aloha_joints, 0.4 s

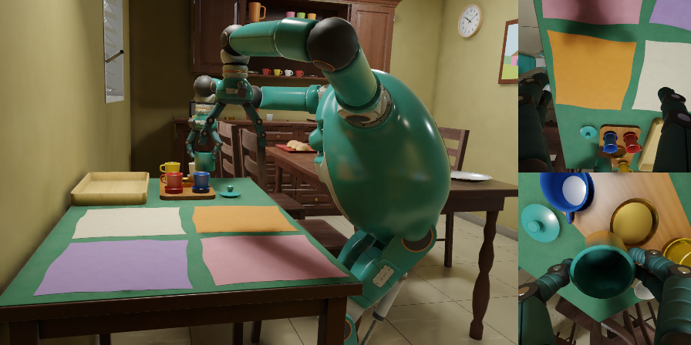R joints 103 50 -64 93 89 -97 87, 528 -106 901, 0 -2 -100, 93 -37 1, 62, tips 0 -43 146, 12 35 146, -12 37 147. L joints 116 98 -73 124 -68 93 69, 393 298 1002, 0 0 -100, 96 26 0, 126, tips 0 75 145, 12 -74 147, -12 -74 147. Torso joints 405. Base. Camera 302 1339 1105, 2 -98 -17, -100 -3 4
[2.030, 1.712, -1.281, 2.171, -1.193, 1.629, 1.206, 1.00, 0.000, 0.075, 0.145, 0.012, -0.074, 0.147, -0.012, -0.074, 0.147, 1.796, 0.876, -1.124, 1.632, 1.550, -1.690, 1.522, 0.49, 0.000, -0.043, 0.146, 0.012, 0.035, 0.146, -0.012, 0.037, 0.147, 0.405, 0.000, 0.000, 0.000]

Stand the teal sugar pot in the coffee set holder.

[2.030, 1.712, -1.281, 2.171, -1.193, 1.628, 1.205, 1.00, 0.000, 0.075, 0.145, 0.012, -0.074, 0.147, -0.012, -0.074, 0.147, 1.830, 0.777, -1.142, 1.378, 1.514, -1.686, 1.129, 0.37, 0.000, -0.026, 0.143, 0.012, 0.021, 0.143, -0.012, 0.022, 0.145, 0.406, 0.000, 0.000, 0.000]
